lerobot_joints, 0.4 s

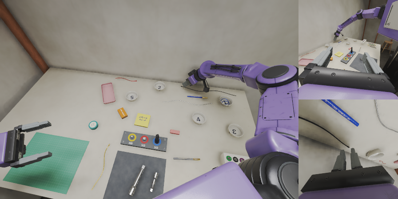R joints 96 57 44 63 -35 -34 -29, 625 -484 51, 47 16 -87, -31 95 1, 19. L joints 139 67 8 108 43 -81 65, 417 216 263, -2 -100 -9, -99 4 -15, 94. Torso joints 802. Base. Camera 121 -28 711, 57 -23 -79, -37 -93 0
{"right_j1.pos": 95.6, "right_j2.pos": 56.8, "right_j3.pos": 43.7, "right_j4.pos": 63.4, "right_j5.pos": -34.8, "right_j6.pos": -33.8, "right_j7.pos": -28.8, "right_grip.pos": 20, "left_j1.pos": 138.8, "left_j2.pos": 66.5, "left_j3.pos": 7.8, "left_j4.pos": 108.2, "left_j5.pos": 42.8, "left_j6.pos": -80.6, "left_j7.pos": 64.6, "left_grip.pos": 100, "t1.pos": 802.1, "forward.pos": 0.0, "left.pos": 0.0, "turn_left.pos": 0.0}

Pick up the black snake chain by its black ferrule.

{"right_j1.pos": 92.3, "right_j2.pos": 55.3, "right_j3.pos": 45.5, "right_j4.pos": 60.7, "right_j5.pos": -33.1, "right_j6.pos": -32.8, "right_j7.pos": -31.2, "right_grip.pos": 20, "left_j1.pos": 138.7, "left_j2.pos": 66.5, "left_j3.pos": 7.9, "left_j4.pos": 108.1, "left_j5.pos": 42.9, "left_j6.pos": -80.7, "left_j7.pos": 64.6, "left_grip.pos": 100, "t1.pos": 802.1, "forward.pos": -0.1, "left.pos": 0.0, "turn_left.pos": 0.0}
